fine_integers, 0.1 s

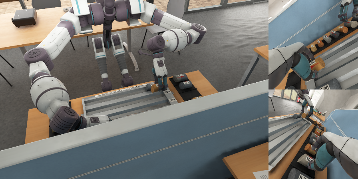R 898 -229 84, 0 11 -99, -1 99 11, 49, tips 22 23 153, 30 93 155, 6 93 155. L 682 155 98, 11 -1 -99, -99 0 -11, 40, tips 21 -28 153, 29 -89 155, 6 -89 154. Base. Camera 1406 -232 873, -67 21 -71, 31 95 -1
89775,-22889,8437,194,-31366,-1666,4930,2182,2309,15333,2967,9285,15489,561,9275,15453,68246,15505,9813,-21658,21717,-1287,4022,2125,-2835,15306,2938,-8869,15468,580,-8925,15410,0,0,0

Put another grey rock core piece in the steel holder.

89817,-22980,8048,136,-31382,-1658,4968,2190,2285,15334,2966,9273,15489,561,9348,15455,68185,15446,9471,-21657,21715,-1290,2550,2356,-5799,14423,2896,-6815,14951,625,-7980,15107,10,9,-1
